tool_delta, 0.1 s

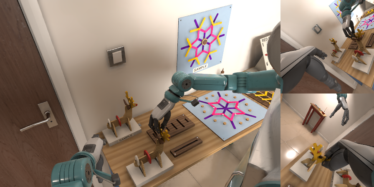R 34 631 584, -7 100 -5, -87 -9 -49, 2, tips 15 37 124, 21 54 126, 4 54 126. L -166 546 388, -2 97 26, 6 26 -96, 96, tips 15 12 123, 21 -106 124, 4 -106 125. Base. Camera 833, -5 60 80, 100 7 0

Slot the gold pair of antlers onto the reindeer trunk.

R500500500500500500498t500503499i500497499m500498500 B500500500
